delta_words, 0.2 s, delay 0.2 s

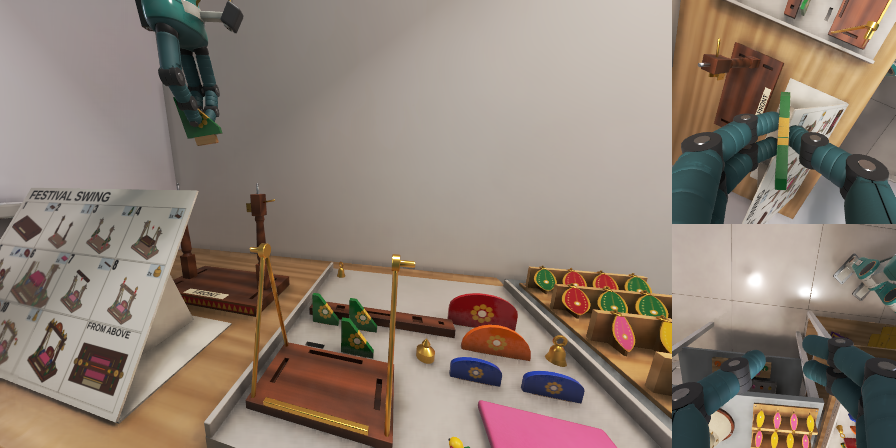R 467 -43 -207, 0 100 2, -100 0 9, 29, tips 0 -24 145, 12 23 146, -12 23 147. L -205 -92 356, 2 99 16, 7 16 -98, 2, tips 0 10 145, 12 -10 146, -12 -10 146. Base. Head 46 11. Camera 284, 0 20 98, 100 0 0

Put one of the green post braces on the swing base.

R right 0 open 1t500500500i500500500m500500500 L left 15 up 39 away 38 ccw 40 tipright 7 close 2t500481490i500516493m500515493 B500500500 E499500
